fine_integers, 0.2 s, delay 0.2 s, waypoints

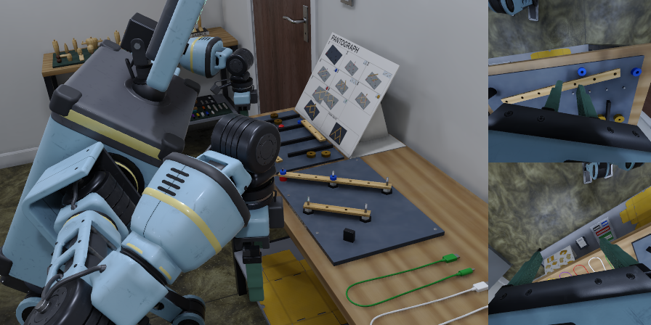R 349 -384 231, 0 -1 -100, 0 100 -1, 110. L 297 512 59, 0 0 -100, 3 100 0, 28. Base. Camera 386 -995 744, -6 88 -48, 100 3 -8
34899,-38377,23073,4,31389,-84,11000,29695,51153,5899,434,31402,28,2779,0,0,0

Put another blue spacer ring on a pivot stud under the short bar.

34909,-38374,23062,13,31418,9,11000,28641,52221,5727,-3421,31216,35,3079,-2,0,1
